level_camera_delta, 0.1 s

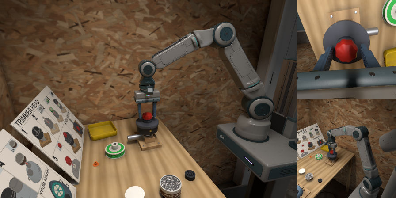R -6 357 757, 1 100 0, -97 1 -24, 58. Base. Camera 1341, 0 34 94, 100 0 0

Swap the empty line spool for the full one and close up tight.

R500500500501558500500 B500500500
